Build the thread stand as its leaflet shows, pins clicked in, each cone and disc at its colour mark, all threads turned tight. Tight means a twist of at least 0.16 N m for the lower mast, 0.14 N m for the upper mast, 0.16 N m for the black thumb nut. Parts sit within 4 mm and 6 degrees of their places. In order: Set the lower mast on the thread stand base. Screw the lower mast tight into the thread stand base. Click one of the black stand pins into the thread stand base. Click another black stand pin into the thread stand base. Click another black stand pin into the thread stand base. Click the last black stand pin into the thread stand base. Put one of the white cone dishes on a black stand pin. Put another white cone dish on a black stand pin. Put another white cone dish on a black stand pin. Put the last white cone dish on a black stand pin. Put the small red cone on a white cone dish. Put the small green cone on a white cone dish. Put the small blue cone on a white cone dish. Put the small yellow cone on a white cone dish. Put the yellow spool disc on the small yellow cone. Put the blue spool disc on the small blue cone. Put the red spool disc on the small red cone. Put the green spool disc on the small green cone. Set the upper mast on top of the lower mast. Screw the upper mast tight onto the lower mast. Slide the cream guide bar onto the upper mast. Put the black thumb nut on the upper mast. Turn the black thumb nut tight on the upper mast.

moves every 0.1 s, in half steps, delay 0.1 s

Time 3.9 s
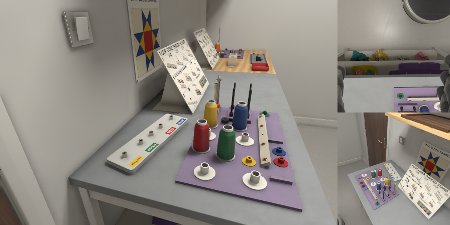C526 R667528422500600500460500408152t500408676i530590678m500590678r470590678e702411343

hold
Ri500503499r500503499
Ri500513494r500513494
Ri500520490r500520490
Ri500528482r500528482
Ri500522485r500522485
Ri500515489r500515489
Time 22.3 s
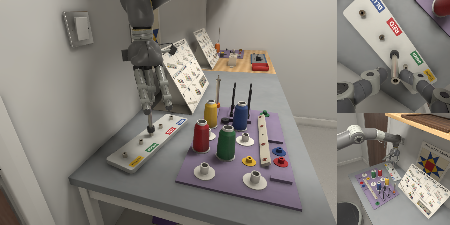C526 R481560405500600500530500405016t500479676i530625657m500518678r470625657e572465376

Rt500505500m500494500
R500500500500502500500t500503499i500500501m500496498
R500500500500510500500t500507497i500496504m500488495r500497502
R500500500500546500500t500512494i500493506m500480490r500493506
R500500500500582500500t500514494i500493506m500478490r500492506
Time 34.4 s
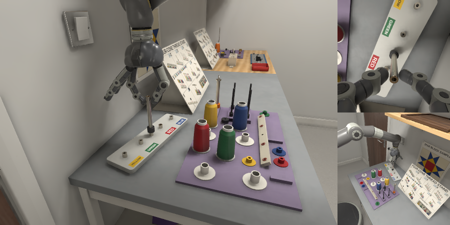C526 R482560404500600500400500508016t500479676i530623658m500519678r470624657e569463367

R501500498500398500500
R501500498500398500500
R500500500500398500500
R500500500500398500500
R500500500500398500500
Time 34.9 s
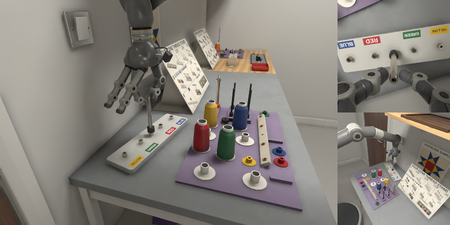C526 R482560404500600500438500421016t500479676i530624657m500519678r470624657e570463371

R500500500500400500500
R500500500500400500500e513512531
R502500501500404500500e516518544
R501500503500438500500e513516531
R500500500500478500500
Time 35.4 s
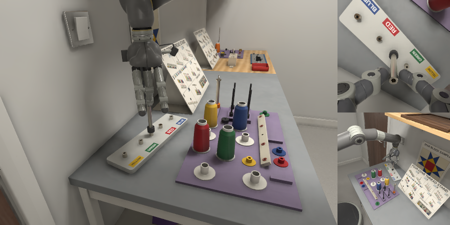C526 R482560405500600500526500403016t500479676i530624657m500519678r470624657e574466378

hold
hold
R500498500t500504500m500496500
R500498500500502500500t500506500m500494500
hold
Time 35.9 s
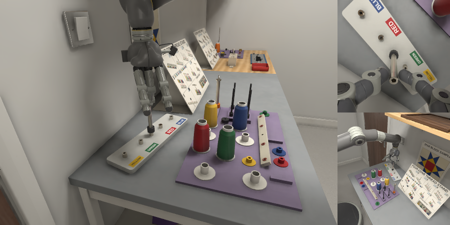C526 R482560404500600500530500405013t500481676i530624657m500517678r470624657e574467380

R500500500500502500500t500501499m500498499
Rt500506497i500498502m500490496r500499501
R500502500500510500500t500511495i500493506m500482492r500495504
R500500500500544500500t500515493i500493506m500477489r500491507
R500500500500578500500t500514494i500492506m500479490r500492507
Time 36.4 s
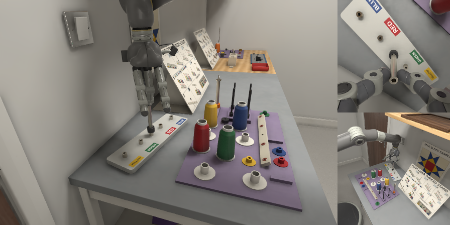C526 R482560404500600500521500402008t500483676i530621660m500514678r470621660e574467379

R500500500500596500500t500514494i500492506m500478490r500492506e489488476
R500498500500600500500i500492506r500492506e484486465
R500498500500602500500i500492505r500492505
R500498500500602500500i500492505r500492505
R500498500500602500500i500492505r500492505
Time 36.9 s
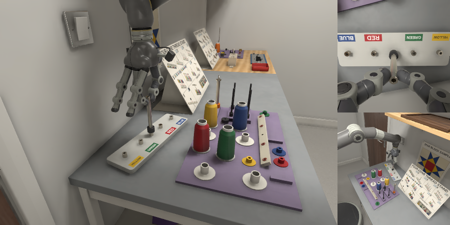C526 R482560404500600500434500425007t500483675i530609669m500514678r470609669e572464373

R500498500500602500500i500492505r500492505
R502498501500602500500i500492505
R502498501500602500500
R502498501500602500500
R502498501500602500500
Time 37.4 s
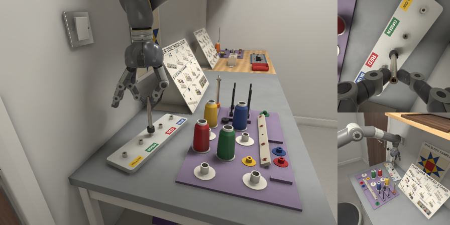C526 R481560404500600500401500513007t500483675i530599675m500514678r470600675e570464369

R502498501500602500500
R502498501500602500500
R502498501500602500500
R502498501500602500500
R502498501500602500500
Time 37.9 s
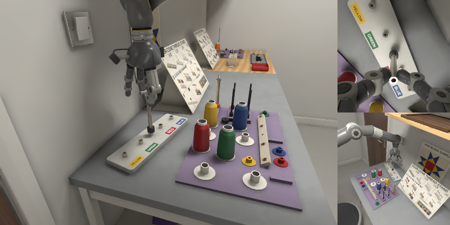C526 R481560404500600500457500590007t500483675i530598676m500514678r470600675e568463365

R502498501500602500500
R502498501500602500500
R503498499500602500500
R503498499500602500500
R502498501500602500500
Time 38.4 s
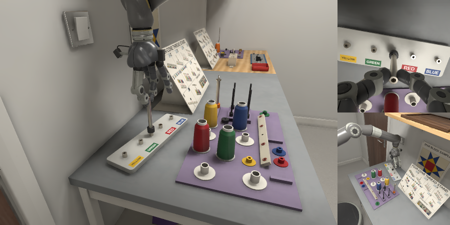C526 R481560405500600500551500586007t500483675i530598676m500514678r470600675e565464359

R503498499500602500500
R503498499500602500500
R503498499501598498500
R502498501500566500500
R501498498500526500500
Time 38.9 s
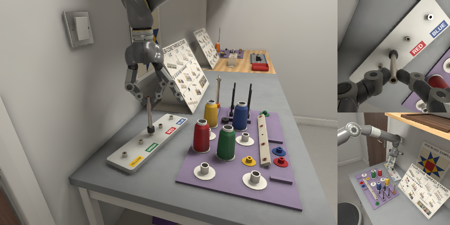C526 R482560405500600500600500510007t500483675i530598676m500514678r470600675e563466354

hold
hold
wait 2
Rt500509497m500487495
R502498501500490500500t500501499m500498499
R502498501500452500500t500499500m500501500e506492516
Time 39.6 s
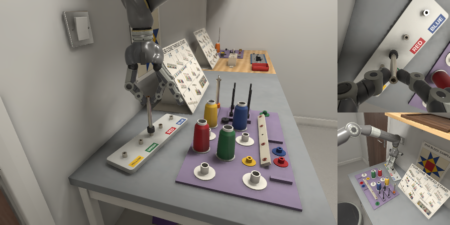C526 R482560405500600500600500504007t500483676i530598676m500514678r470600675e563466354

R502500501500414500500t500498500m500502500
R500500500500400500500t500498500m500502500
R501500498500398500500
R501500498500398500500
R500500500498398499500i500502499m500501500r500502499
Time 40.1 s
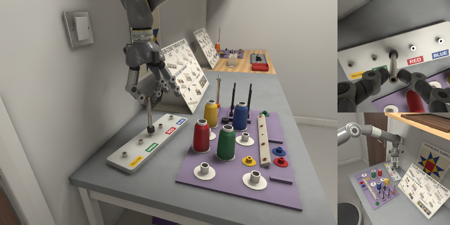C526 R482560404500600500570500571013t500480676i530598676m500517678r470600675e565464358

R500500500498398499500i500511494r500510494
R499500502500398500500i500515491m500501500r500517489
R500498500500398500500i500514491r500517488
R500500500500398500500i500511492r500514489
R500500500500398500500i500510492r500509492
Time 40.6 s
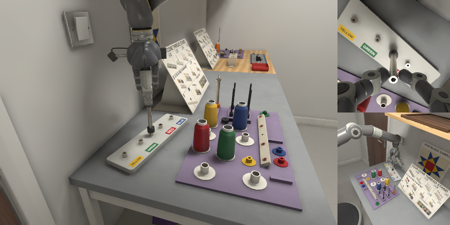C526 R482560405500600500480500598015t500480676i530611668m500518678r470614666e567463363

R502500501498398499500i500510491r500506495
R500500500498398499500i500508493r500504497
R500500500500400500500
R501500498500398500500
R502498501500398500500
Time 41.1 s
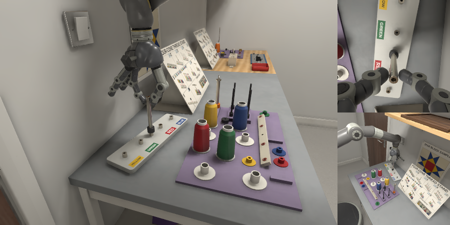C526 R481560404500600500407500537015t500480676i530624658m500518678r470625657e569463367

R500500500500400500500
R500500500500400500500
R500500500500398500500
R502500501500398500500
R502500501500400500500
